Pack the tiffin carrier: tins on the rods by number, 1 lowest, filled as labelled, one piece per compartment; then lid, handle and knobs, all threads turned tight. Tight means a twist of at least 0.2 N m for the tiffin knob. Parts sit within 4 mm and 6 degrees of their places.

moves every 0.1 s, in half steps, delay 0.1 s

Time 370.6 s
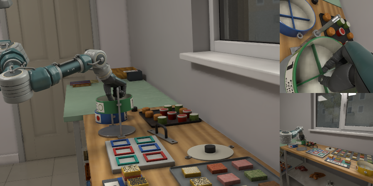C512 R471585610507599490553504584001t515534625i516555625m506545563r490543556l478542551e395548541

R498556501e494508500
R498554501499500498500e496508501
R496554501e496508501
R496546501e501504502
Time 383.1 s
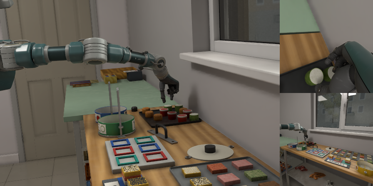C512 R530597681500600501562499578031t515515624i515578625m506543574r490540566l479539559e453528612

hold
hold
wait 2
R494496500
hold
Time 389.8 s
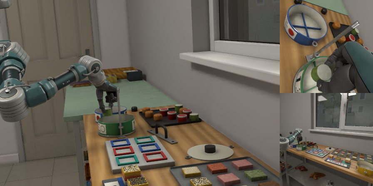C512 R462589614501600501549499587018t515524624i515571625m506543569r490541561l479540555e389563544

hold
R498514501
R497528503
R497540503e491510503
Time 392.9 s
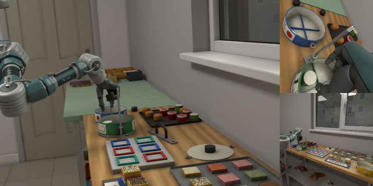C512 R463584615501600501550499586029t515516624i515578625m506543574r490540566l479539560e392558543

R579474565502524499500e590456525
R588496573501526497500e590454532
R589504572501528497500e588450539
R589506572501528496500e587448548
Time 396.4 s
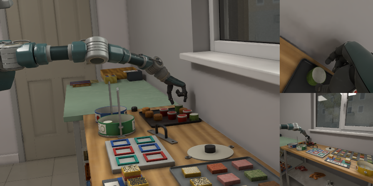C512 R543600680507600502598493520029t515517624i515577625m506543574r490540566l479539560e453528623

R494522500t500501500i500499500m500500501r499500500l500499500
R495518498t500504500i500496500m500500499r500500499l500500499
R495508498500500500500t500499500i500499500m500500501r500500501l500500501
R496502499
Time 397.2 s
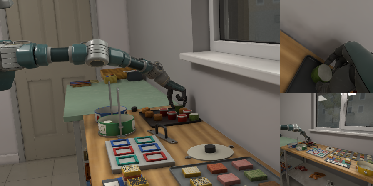C512 R543605681507600502598493520023t515520624i515573625m506543574r490540566l479539559e453531624

Rt499500500i500499500
Rt500504499i500496499m500500499r500500499l500500499
Rm500500497r500500497l500500498
Rt501505499l500500497
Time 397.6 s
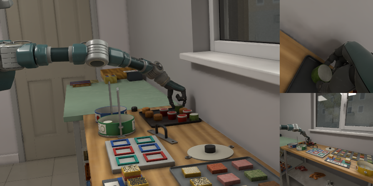C512 R542605681507600502598493520021t515522624i515571625m506543573r490540566l479539559e453531624

Rm500500497r500500497
Rm500500497r500501498l500501498
Ri501496500r500501498
hold
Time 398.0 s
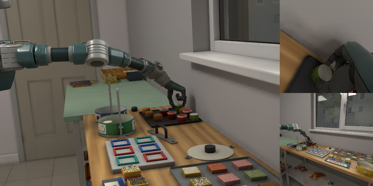C512 R542605681507600502598493520020t515523624i515571625m506543569r490541562l478540556e453531624

R496494499
R495478498
R492460494
R473446478500506500500
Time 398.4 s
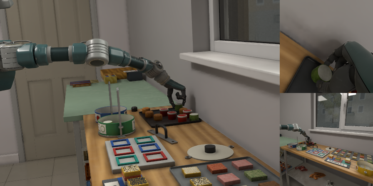C512 R542602681507600502598493520019t515523624i516571626m506543569r490541561l478540556e453530624

R454440459500510500500
R437444437500516500500
R428454428500518500500
R422462424500520500500
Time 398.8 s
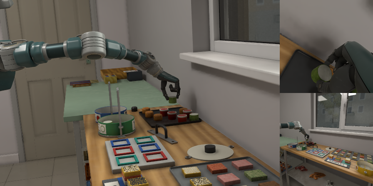C512 R533591671507600502599492511019t515523624i516570626m506543569r490541561l478540556e452522609

R422462424498520501500
R422462424499520503500
R422462424499520503500
R421464422501520502500
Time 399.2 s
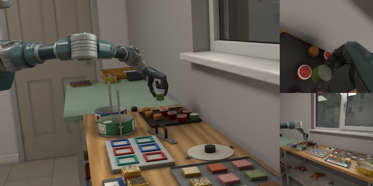C512 R517584655508600501600492497019t515523624i516570626m506543569r490541561l478540556e447522587

R421464422500520500500
R424462423498520501500
R424462423499520503500
R422462424499520503500
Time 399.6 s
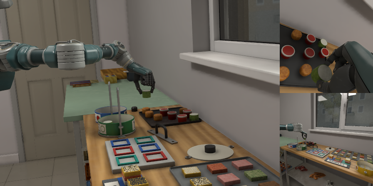C512 R502576639508600500598492483019t515523624i516570626m506543569r490541561l478540556e437528569

R421464422498520501500e444548444
R422462424498520501500
R422464424499520503500
R424464423499520503500
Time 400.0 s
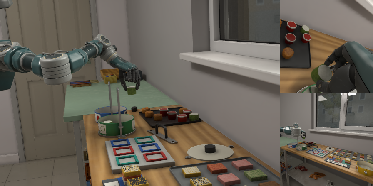C512 R486568622508600499595492469019t515523624i516570626m506543569r490541561l478540556e426537557

R423466421499520503500
R421476422499520503500e429520455
R425496427499518503500e419498450
R444538445498514501500e420474454
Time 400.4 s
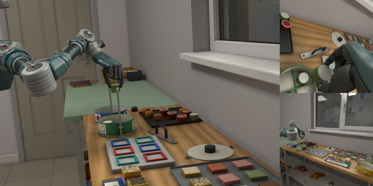C512 R471563606507600498589493456019t515523624i516570626m506543569r490541561l478540556e413544549

R468578469498508501500e434468464
R487600488499504503500e458480477
R497598497
R498576501
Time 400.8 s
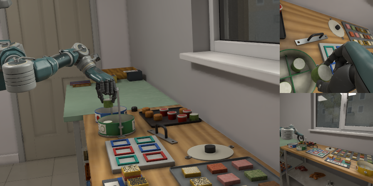C512 R465579600506600497587493451019t515523624i516570626m506543569r490541561l478540556e400540541

R499548503
R499522503
hold
hold
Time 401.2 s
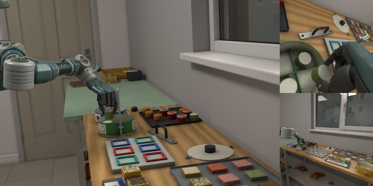C512 R465588600506600497587493451019t515523624i516570626m506543569r490541561l478540556e399538541

hold
Ri500496499l501500499
hold
R501500504
R502500506
hold
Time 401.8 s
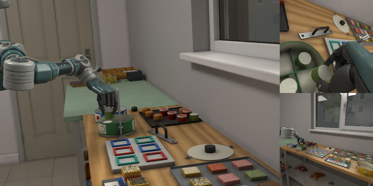C512 R465588600506600497587493451019t515523624i515570625m506543569r490541561l479540555e399538541

hold
hold
R499514503
R499530504499500498500
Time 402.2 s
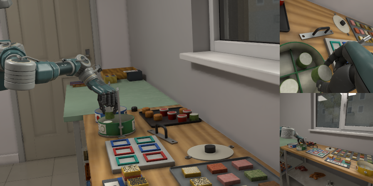C512 R465588600506600497587493451019t515523624i515570625m506543569r490541561l479540555e400538541

R499542503e506502504
R498544501e503506503
R498542501
R499536503
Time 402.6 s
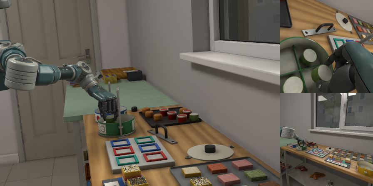C512 R466596601507600497587492451019t515523624i515570625m506543569r490541561l479540555e401539541

R499526503
R498518501t500503500i500497500
R498508501t500501500i500499500
Rt500499500i500501500
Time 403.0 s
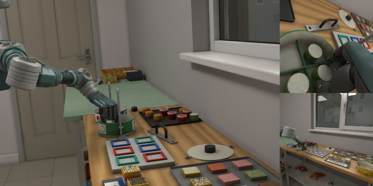C512 R466603601507600497587492451019t515523624i515570625m506543569r490541561l479540555e403538542

Ri500501500
Rt500498500i500502500
Rt500497500i500503500
hold
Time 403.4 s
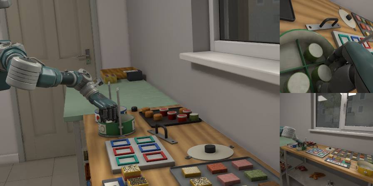C512 R466603601507600497587492451022t515521624i515572626m506543569r490541561l479540555e403538542

Ri500503500m500500502r500500501l500500501
Rm500500503r500500502l500500502
Rt500499500m500500504
Rm500500503r500500502l500500502
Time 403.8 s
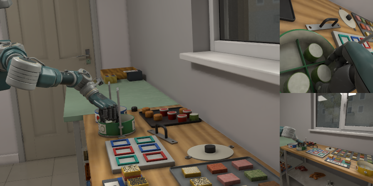C512 R466603601507600497587492451025t515519624i515575625m506543571r490541562l479540556e403538542

Rm500500503r500500502l500500502
hold
Rr500500502
Rl500499501
R498496501r500499501
R498480501
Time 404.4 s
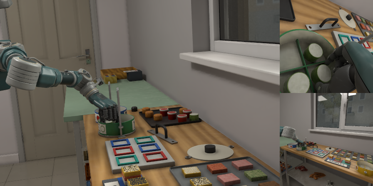C512 R466603601507600497587492451026t515518624i515575625m506543574r490541565l478540559e403538542

R498460501
R499430503
R499406503e489506498
R499392503e494512500
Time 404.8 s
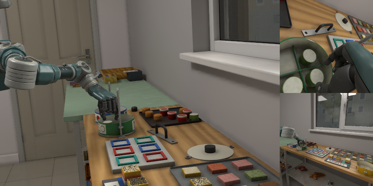C512 R466592601507600497587492451026t515518624i515575625m506543574r490540566l478539559e401538541

R503390503t500497500i500503500e505512502
R520396508
R541412515500500500500t500497500i500503500
R571454528502500499500
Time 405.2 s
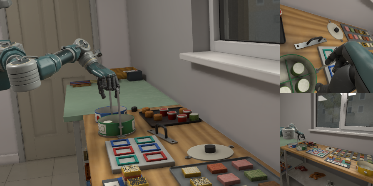C512 R468570601507600497587493451030t515516624i515578625m506543574r490540566l478539559e403539542

R595494534
R605520537501500497500
R604526535503500497500
R602528536503498497500
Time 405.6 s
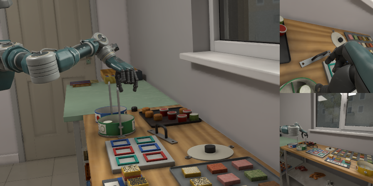C512 R488568608507600499587493451031t515515624i515579625m506543574r490540566l478539559e417535550

R602528536503498497500
R604530535503500497500
R603530533503500497500
R601528534502500495500
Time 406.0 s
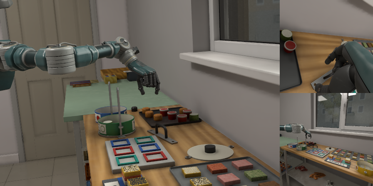C512 R510574616508600502587494451031t515515624i515579625m506543574r490540566l478539559e430530561

R601528534504500494500
R603528533
R603528531503500497500
R601530532502498495500
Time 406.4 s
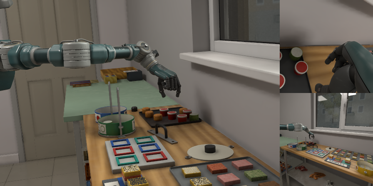C512 R532580624509600504587494451031t515515624i515579625m506543574r490540566l478539559e441528576

R598534531502498495500
R582550526e538508607
R560564519501500497500e527516601
R535558509501500496500
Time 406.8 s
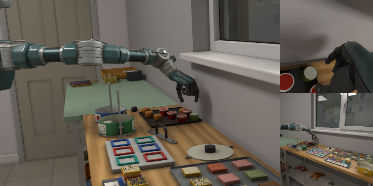C512 R551590631510599506588494452031t515515624i515579625m506543574r490540566l478539559e450529597

R513546500
R499524496
hold
hold
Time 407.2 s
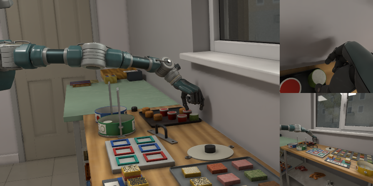C512 R555598631511599507587493452031t515515624i515579625m506543574r490540566l478539559e452532605

hold
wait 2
R495498498
R492498496
hold
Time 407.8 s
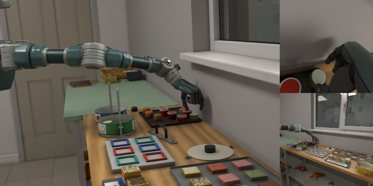C512 R554598631511599506587493452031t515515624i515579625m506543574r490540566l478539559e452533605

hold
hold
R495510504t500503500i500498500
R493524505502500499500i500497500
